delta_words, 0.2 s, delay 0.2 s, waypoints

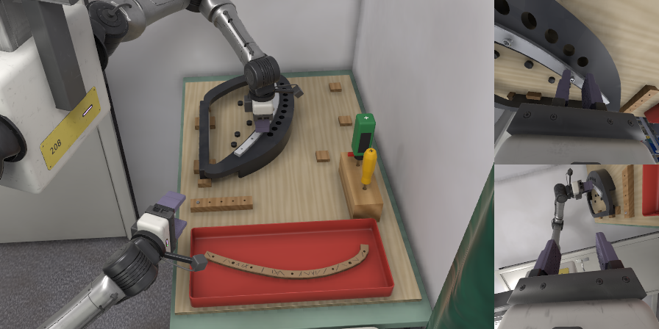R -162 841 742, 37 14 92, -5 99 -13, 60. L 22 988 1193, 0 100 0, 5 0 -100, 22. Base. Camera 1084, -1 69 72, 100 2 0

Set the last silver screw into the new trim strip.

R right 0 tipaway 0 L left 47 up 5 near 70 tipaway 0 B500500500
